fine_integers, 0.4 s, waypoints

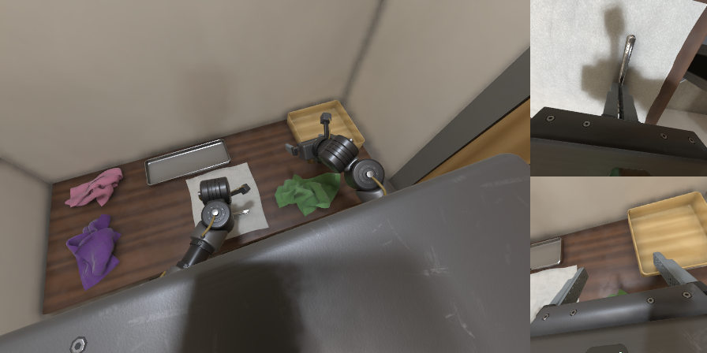R 493 -300 188, 72 0 -70, -1 -100 0, 110. L 395 19 29, 0 0 -100, -100 5 0, 4. Base. Camera 110 -22 820, 43 -16 -89, -34 -94 0
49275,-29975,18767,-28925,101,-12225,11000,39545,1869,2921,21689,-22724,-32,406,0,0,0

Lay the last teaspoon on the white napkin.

49291,-29966,18673,-28897,-26,-12203,11000,39592,1922,2840,21727,-22752,-87,2207,0,0,0
